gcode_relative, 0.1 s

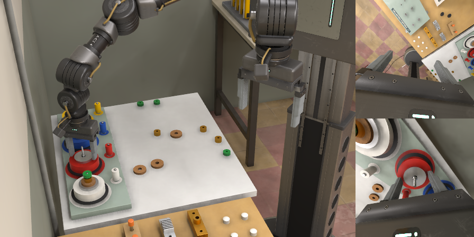R 580 -492 74, -1 0 -100, 35 -94 0, 67. L 603 142 467, 0 0 -100, 0 -100 0, 110. Base. Camera 1431 542 1041, -66 -51 -54, -60 80 -3

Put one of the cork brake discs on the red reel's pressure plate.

T1 G91 G1 X0.1 Y0.2 Z19.8
